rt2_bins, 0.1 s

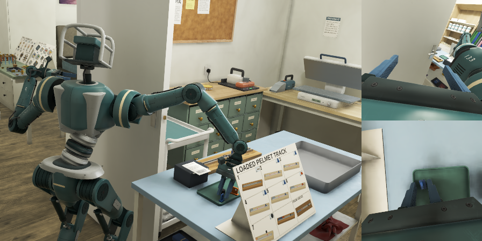R -38 -713 36, -40 13 -91, 30 95 1, 26. L 273 268 337, 36 -93 -7, -93 -36 3, 110. Base. Camera -1401 -961 796, 90 31 -31, 35 -93 8

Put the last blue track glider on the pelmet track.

0 128 128 128 128 128 128 255 128 128 128 128 128 128 0 128 128 128
